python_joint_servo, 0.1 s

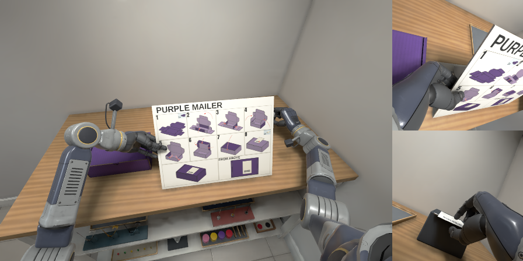R joints 44 50 -12 30 115 -52 -100, 699 -482 79, 82 25 -51, 53 -1 85, 8, tips 15 30 124, 16 63 125, 6 43 74, -10 41 66, -22 39 60. L joints 25 42 -35 91 61 -86 63, 526 25 141, -25 -86 -43, -87 0 50, 0, tips 16 -41 123, 21 -54 124, 4 -55 125, -12 -55 122, -28 -53 109. Torso joints 529. Base. Head -10 42. Camera 116 -16 577, 73 -13 -67, -17 -98 0
right.servo_j([0.773, 0.874, -0.213, 0.530, 2.010, -0.902, -1.741])
right.gripper.move(0.008)
right.move_thumb(0.015, 0.030, 0.124)
right.move_index(0.016, 0.063, 0.125)
right.move_middle(0.006, 0.043, 0.074)
right.move_ring(-0.010, 0.041, 0.066)
right.move_little(-0.022, 0.039, 0.060)
left.servo_j([0.428, 0.736, -0.608, 1.580, 1.066, -1.494, 1.104])
left.gripper.move(0.000)
left.move_thumb(0.016, -0.041, 0.123)
left.move_index(0.021, -0.054, 0.124)
left.move_middle(0.004, -0.055, 0.125)
left.move_ring(-0.012, -0.055, 0.122)
left.move_little(-0.028, -0.053, 0.109)
torso.move(0.529)
base.move(0.000, 0.000, 0.000)
head.move(-0.175, 0.733)

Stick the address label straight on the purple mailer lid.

right.gripper.move(0.004)
right.move_thumb(0.015, 0.034, 0.123)
right.move_index(0.016, 0.059, 0.124)
right.move_middle(0.006, 0.044, 0.073)
right.move_ring(-0.010, 0.041, 0.065)
right.move_little(-0.022, 0.039, 0.059)
left.servo_j([0.428, 0.736, -0.608, 1.579, 1.065, -1.495, 1.105])
left.move_thumb(0.017, -0.055, 0.117)
left.move_index(0.020, -0.046, 0.121)
left.move_middle(0.004, -0.051, 0.124)
left.move_ring(-0.012, -0.052, 0.120)
head.move(-0.174, 0.733)
